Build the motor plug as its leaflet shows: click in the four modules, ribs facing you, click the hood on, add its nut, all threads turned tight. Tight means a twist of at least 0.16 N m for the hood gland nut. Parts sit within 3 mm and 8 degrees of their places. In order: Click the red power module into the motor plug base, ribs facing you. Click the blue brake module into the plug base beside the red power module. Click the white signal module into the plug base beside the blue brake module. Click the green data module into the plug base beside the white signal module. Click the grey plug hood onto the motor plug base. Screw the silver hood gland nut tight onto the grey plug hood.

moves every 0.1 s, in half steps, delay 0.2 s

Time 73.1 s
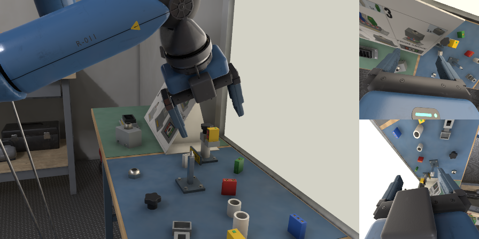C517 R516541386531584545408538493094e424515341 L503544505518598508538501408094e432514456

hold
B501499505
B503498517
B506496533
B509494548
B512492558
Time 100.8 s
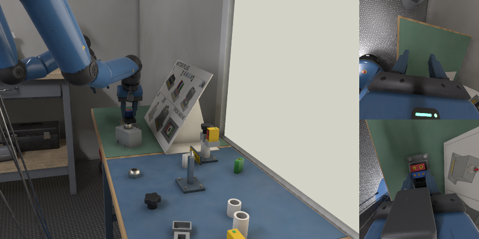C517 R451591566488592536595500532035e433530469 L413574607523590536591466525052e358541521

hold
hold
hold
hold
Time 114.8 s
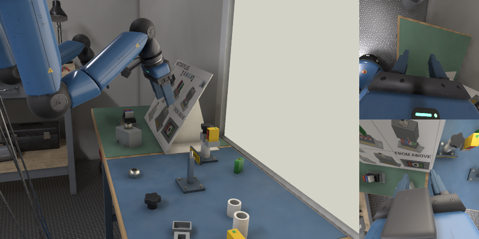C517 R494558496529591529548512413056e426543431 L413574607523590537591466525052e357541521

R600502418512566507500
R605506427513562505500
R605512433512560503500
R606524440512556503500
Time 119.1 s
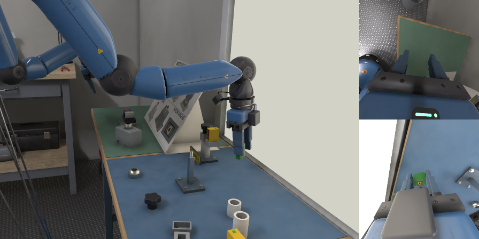C517 R549583462515599504440512421035e464530436 L413574607523590537591466525052e358541521

R439416516515508475500
R421434521512510488500
R403456525511510499500
R391474528512510506500
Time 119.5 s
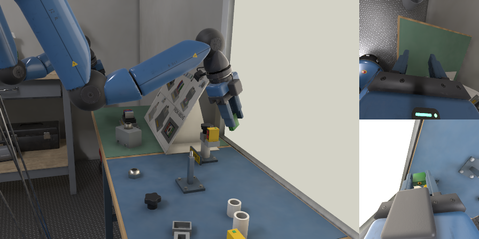C517 R540562464539591514441536428035e447539433 L413574607523590537591466525052e358541521

R387486537512510510500
R388494543512510512500
R392500552512510512500
R398502565515510513500
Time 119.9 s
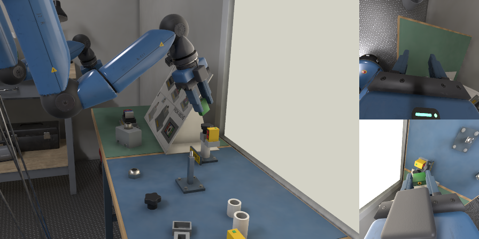C517 R517555471538591518435541436035e433542430 L413574607523590537591466525052e358541521

R407502579516510514500
R414502588516510514500
R422500596516510514500
R430500603514510515500
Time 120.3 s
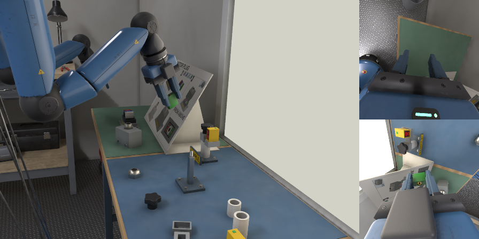C517 R495555485532591525427541446035e424544427 L413574607523590537591466525052e358541521

R437500608513510514500
R443502612513510514500
R446504613513508514500
R446506613511508514500
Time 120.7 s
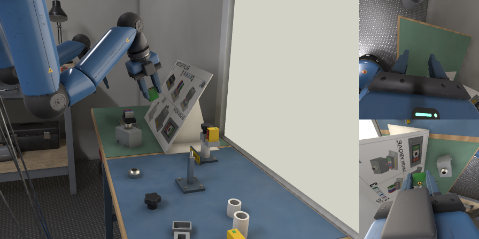C517 R479555507525591532419538456035e425543432 L413574607523590537591466525052e358541521

R448514612507510514500
R450522609499510516500
R451534601486508518500
R452546592476508518500
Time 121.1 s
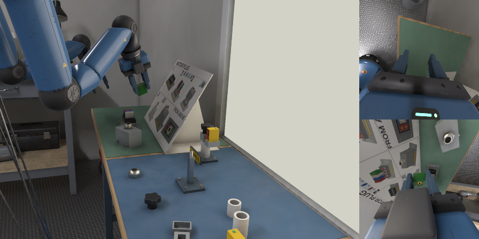C517 R468557531518591537412532464035e428541445 L413574607523590537591466525052e357541521

R457558576468508518500
R467564560466506517500
R476562543471504514500
R484554526478504509500
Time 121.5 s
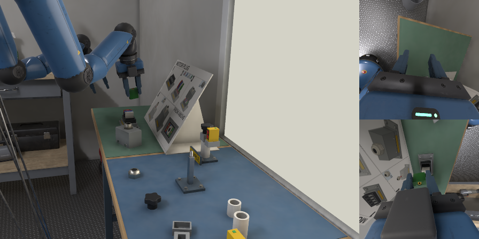C517 R459565549509597523407517466035e431532465 L413574607523590537591466525052e357541521

R488538512485502505500
R495522504493502503500
R498510501
hold
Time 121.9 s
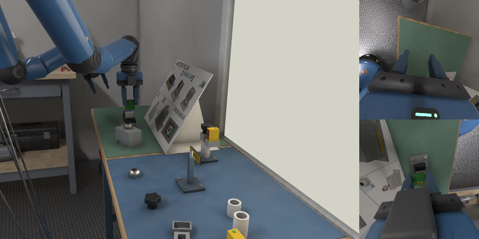C517 R454579557500600502406501467035e433523479 L413574607523590537591466525052e357541521

hold
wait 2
R501506497
R501512497
R501514497
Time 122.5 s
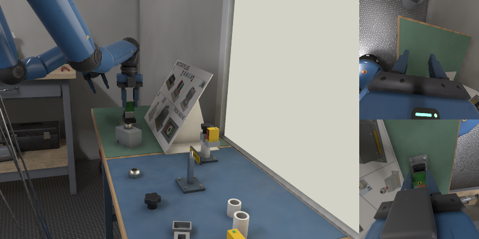C517 R454580557500600501405500468035e433522480 L413574607523590537591466525052e357541521

R499514498
R500520500
R500526500
R500524500
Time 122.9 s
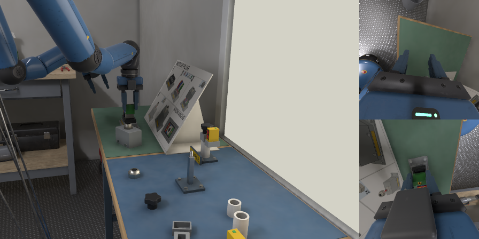C517 R454583557500600501405500468035e433523479 L413574607523590537591466525052e357541521

R499522498
R500524500
R500528500
R500530500
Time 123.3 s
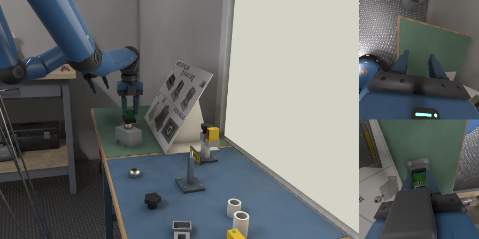C517 R454589557500600501405500468035e433522480 L413574607523590537591466525052e357541521

R500532500
R502532499
hold
hold
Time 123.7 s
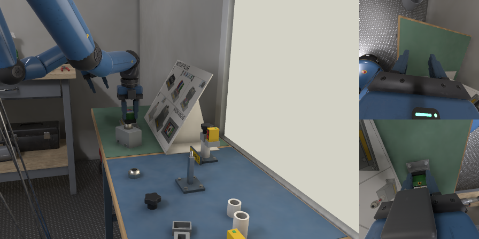C517 R454592557500600501405500468035e433521481 L413573606523590537591466525052e357541521

R499512498
R499500498
R500496500
hold
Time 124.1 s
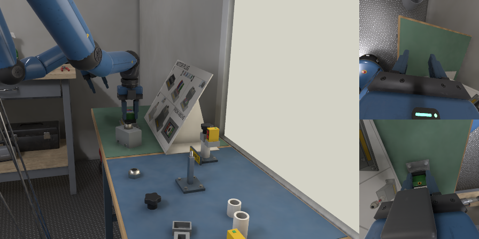C517 R454592557500600501405500468035e433521480 L413574607523590537591466525052e357541521

R500496500
hold
hold
R500498500
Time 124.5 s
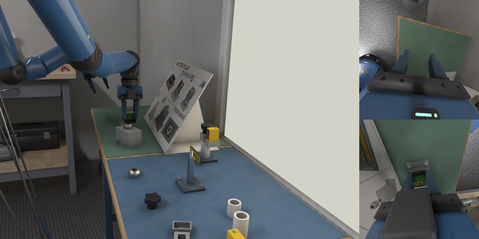C517 R454592557500600501405500468035e433522480 L413574607523590537591466525052e358541521

R500500500500500500517
hold
hold
hold
hold
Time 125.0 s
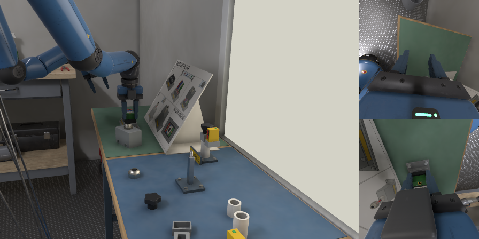C517 R454592557500600501405500468035e433522480 L413574607523590537591466525052e357541521

hold
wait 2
R499492498500498500500
R499482498502496499505
R500466496506488499500
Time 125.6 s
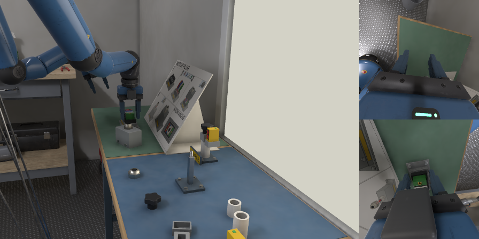C517 R454592557500600501405500468052e433522480 L413574607523590537591466525052e357541521

R500452487512478497517
R501444475518464491500
R500444464523448484524
R501454455527436478500
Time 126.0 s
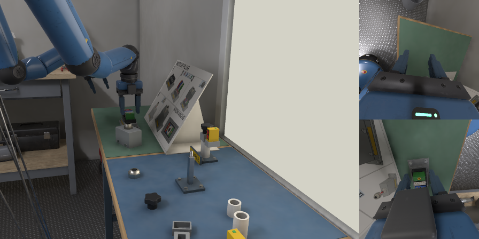C517 R454585556501600506409503459058e432526475 L413574607523590536591466525052e357541521

R502466448529428473513
R501478442522424467500
R500486440513424463500
R501492437501424462500
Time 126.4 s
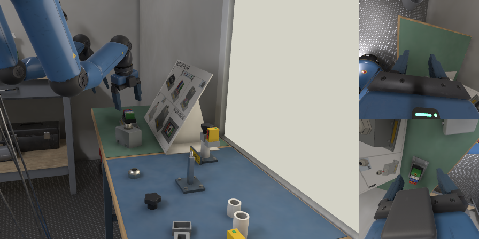C517 R454575546509596528438527426094e427537456 L413574607523590536591466525052e358541521

R501496433492424460500
R502502430482426458500
R503506428476428456500
R501508428475434459500
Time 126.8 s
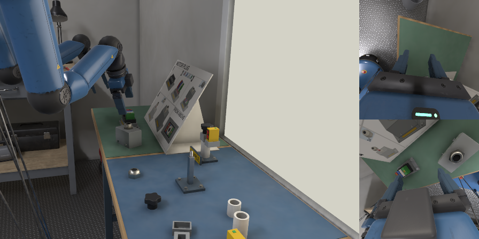C517 R454572532516591538499539408094e422543437 L413574607523590536591466525052e358541521

R500510431474442464500
R501512442478454473500
R501514455484466481500
R501512470489480487500
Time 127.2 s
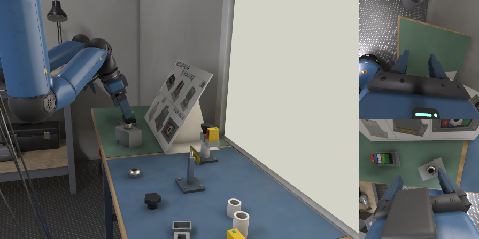C517 R454574517527591532553514417094e418544424 L413574607523590537591466525052e358541521

R501508484495490494500
hold
hold
hold
